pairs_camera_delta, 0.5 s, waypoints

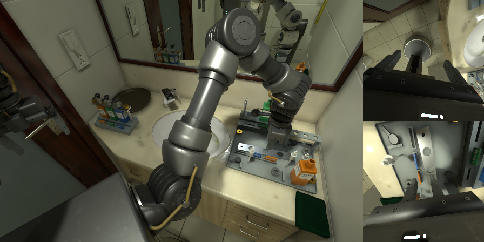R 357 90 698, 9 70 71, 32 -69 64, 32. L -392 53 486, 9 70 71, 84 -44 33, 110. Base. Camera 690, -9 -70 -71

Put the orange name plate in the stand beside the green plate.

R: position x=+20 y=+35 z=-2 rotation rx=+0.4 ry=+3.5 rz=+3.7 | L: position x=+0 y=+0 z=+0 | base forward=+0 left=+0 turn_left=+0.0
